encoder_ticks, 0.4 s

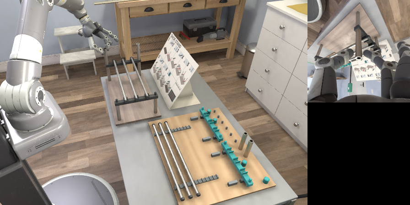R joints -52 47 -2 70 -54 89 7, 562 411 238, 27 -42 -87, 88 48 4, 25, tips 0 -26 175, 30 105 171, 0 23 178, -30 105 171. Torso joints 721. Base. Camera 49 -799 900, 45 62 -64, 81 -59 -1
1455,2583,2025,2845,1431,3063,2122,25,0,-26,175,30,105,171,0,23,178,-30,105,171,721,0,0,2048

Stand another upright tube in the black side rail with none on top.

1454,2560,2019,2839,1425,3093,2092,28,0,-27,175,30,124,158,0,24,178,-30,123,158,721,0,0,2048
